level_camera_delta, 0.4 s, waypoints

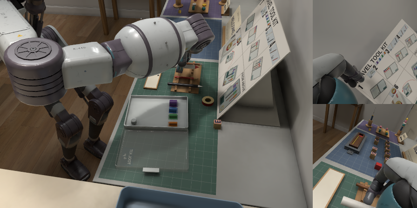R 70 598 879, -18 98 8, 25 -3 97, 0, tips 24 42 133, 27 71 135, 9 55 82. L 215 275 1075, 0 100 0, -78 0 62, 119, tips 21 14 152, 30 -130 154, 6 -130 154. Camera 643, -2 66 75, 100 3 0

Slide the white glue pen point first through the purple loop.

R437498421514495504499t501503499i501496498m500500500 L500500499500500500500
